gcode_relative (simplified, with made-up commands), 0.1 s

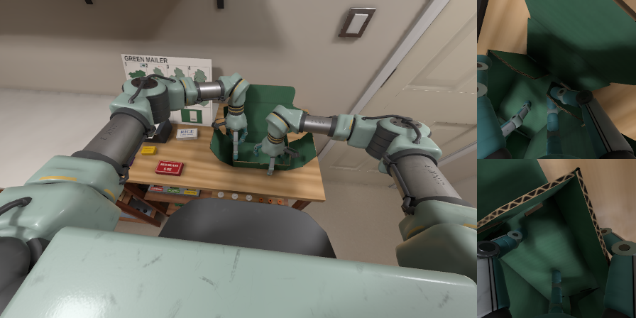R 487 -84 867, 0 0 -100, -53 85 0, 102, tips 0 -58 146, 53 31 146, -51 29 146. L 541 69 905, -22 0 -98, 38 92 -9, 64, tips 0 -2 142, 89 -51 134, -7 -13 145. Base. Head 6 56. Camera 95 7 1458, 55 6 -84, 11 -99 0

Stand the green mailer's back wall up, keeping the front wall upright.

T1 G91 G1 X2.5 Y1.1 Z-0.1 A0.1 B0.1 C-0.2 S100.3
T1 M100 (index) -0.9 -0.9 0.3
T1 M100 (middle) -0.3 1.2 0.3
T2 G91 G1 X-0.6 Y0.3 Z-0.3 A0.1 B-0.2 C-0.2 S64.7
